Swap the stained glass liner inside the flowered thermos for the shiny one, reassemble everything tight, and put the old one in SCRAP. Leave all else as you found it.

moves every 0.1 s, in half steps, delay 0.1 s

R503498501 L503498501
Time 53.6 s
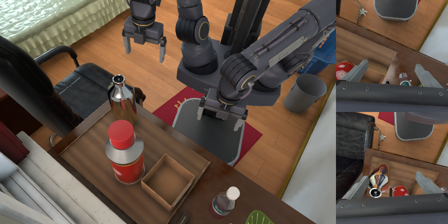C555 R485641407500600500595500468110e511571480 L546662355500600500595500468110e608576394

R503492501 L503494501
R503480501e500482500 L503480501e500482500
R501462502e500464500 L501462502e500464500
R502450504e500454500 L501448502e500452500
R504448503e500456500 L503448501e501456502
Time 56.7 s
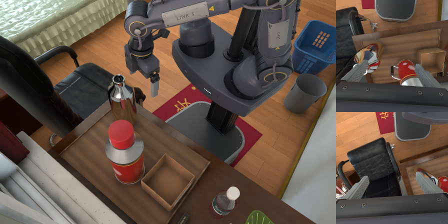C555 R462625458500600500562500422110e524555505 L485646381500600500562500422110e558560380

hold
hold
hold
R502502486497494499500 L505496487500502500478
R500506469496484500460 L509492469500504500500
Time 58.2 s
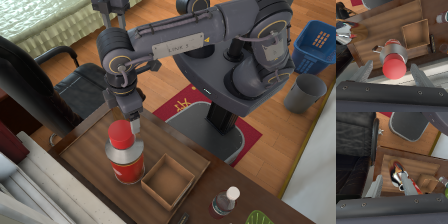C555 R460633423509598484595487470038e500558495 L476636340500600500549500413088e550571365

R501514426487462497500 L489494487
R500514427487462497500
R499516425487462497500
R499516425487462500500 L503498501
R500516427487464500500
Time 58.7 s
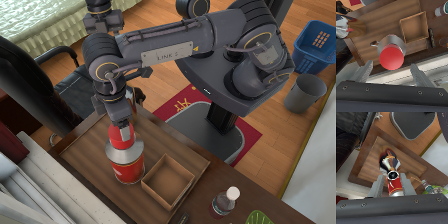C555 R459637403518596478598483506038e485564484 L472635336500600500547500412088e545575364

R500516424486464498500
R499514425487464497500
R498516428488462499500
R499518429488462499500
R501522430487462500500
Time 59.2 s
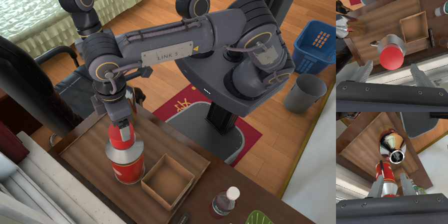C555 R458642384527593475590484540038e472574470 L472635335500600500547500412088e545575364

R500530433486464498500
R500538437487464497500
R499546445488464499500
R502552450487462500500
R501560462486462498500
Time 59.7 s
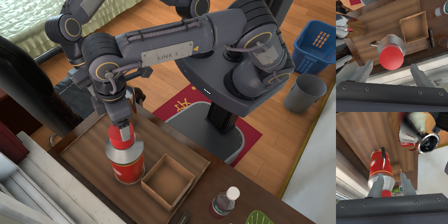C555 R458651366538589476571489570038e464589453 L472635335500600500547500412088e545575364

R502566472487464497500
R502572481488464499500
R504570489488464499500
R503560496488470499500
R503544501491478500500
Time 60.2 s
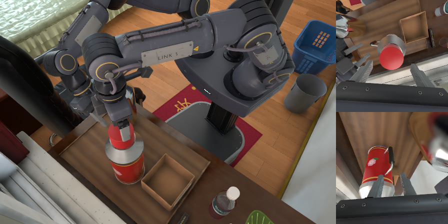C555 R458669359547586481543497590038e460605442 L472635335500600500547500412088e545575364

R502522504496488500500
hold
hold
R503498501
hold
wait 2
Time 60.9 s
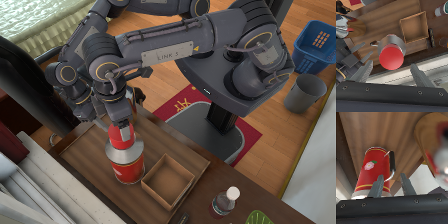C555 R458675359549585483533500594038e459610441 L472635335500600500547500412088e546575364

R504496503 L504496503
hold
hold
hold
R506512499 L503516501
R513526498 L503534501
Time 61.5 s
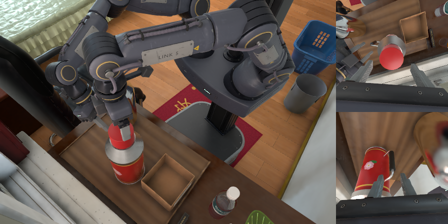C555 R459675359549585483533500594038e459610441 L472635336500600500547500412088e546575364

R521546497 L502552504
R525560497500498500500e494532492 L502556504
R527568496e493540490 L502552504
R520564495 L503536501499502503500
R514550497 L503518501
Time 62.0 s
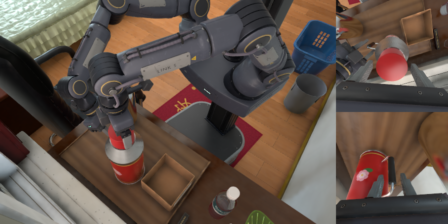C555 R464689358550585483532500595038e458615440 L472648336500600500547500412088e545575363

R511534499 L501504502
R507516501
R503504501
hold
R501498502500500500469 L503498501500500500476
hold
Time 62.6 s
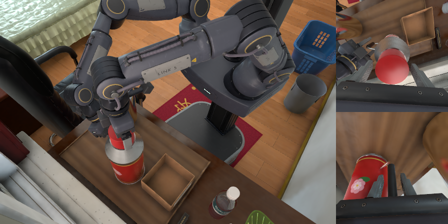C555 R465696357550585483532500595038e457620438 L472649336500600500546500411088e545576363

hold
hold
hold
hold
hold
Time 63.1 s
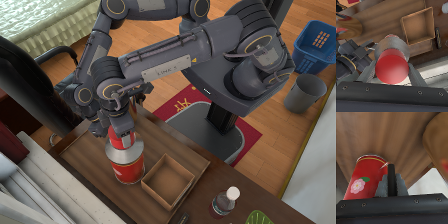C555 R465696357550585483532500595017e457620438 L472649336500600500546500411069e545576363

hold
L503486501
L503468501
L504442503500498500500
L508424503500496500500
L527426505500492500500
L554450509500488500500
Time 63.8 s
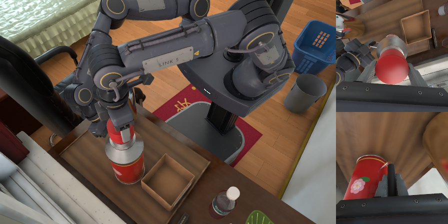C555 R465696357550585483532500595017e457620438 L473639336500600500548500412069e547574364

L584482512500486500500
L605506513500484500500
L614518515500482500500
L614518515500482500500
L615520517501482497500
